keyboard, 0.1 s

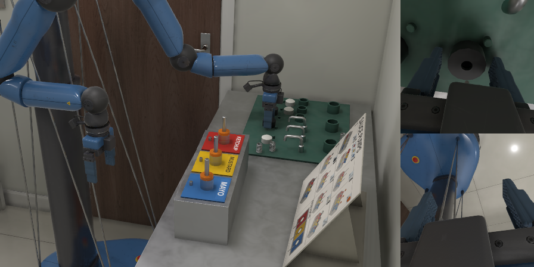R -285 833 1339, 0 100 0, -35 0 -94, 94. L 264 895 1793, 0 100 0, -25 0 -97, 67. Base. Camera 925, 0 47 88, 100 -1 0

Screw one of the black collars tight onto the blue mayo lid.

L> x40
